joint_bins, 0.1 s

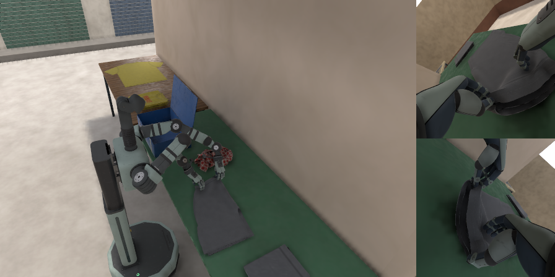R joints 119 -19 46 110 74 -6 87, 419 -84 35, 8 -4 -100, 52 -85 7, 57, tips 12 4 105, 18 74 105, 3 74 105, -11 75 102. L joints 105 -9 31 52 -13 -47 -65, 548 -98 71, -7 1 -100, 3 100 1, 0, tips 16 -39 101, 17 -52 106, 3 -49 105, -11 -43 102. Torso joints 692. Base. Camera -33 -1233 1330, 33 73 -59, 92 -40 2

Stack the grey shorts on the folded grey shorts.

127 127 127 125 128 127 126 172 128 128 128 128 127 128 128 127 128 128 127 128 124 127 128 120 126 120 125 0 128 128 128 128 128 128 128 128 128 128 128 128 128 128 128 128
